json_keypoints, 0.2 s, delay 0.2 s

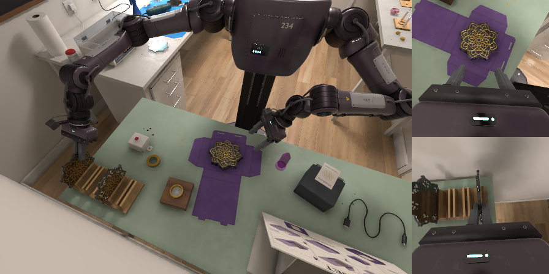R 606 -589 117, 57 -8 -82, -14 -99 0, 7. L 364 17 94, 18 -51 -84, -94 -34 0, 70. Base. Camera 842 -53 757, -55 -15 -82, -25 97 -1
{"right": {"points": [537.4, -578.9, 215.2, 608.1, -575.6, 117.3, 604.3, -602.0, 117.3]}, "left": {"points": [341.4, 79.0, 194.7, 321.3, 2.0, 94.3, 405.9, 32.7, 94.1]}, "base": [0.0, 0.0, 0.000]}

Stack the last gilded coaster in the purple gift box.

{"right": {"points": [536.3, -578.2, 268.6, 606.4, -577.5, 170.7, 603.7, -597.3, 170.7]}, "left": {"points": [341.2, 79.2, 194.7, 321.2, 2.1, 94.3, 405.8, 32.9, 94.1]}, "base": [-0.1, 0.1, 0.000]}
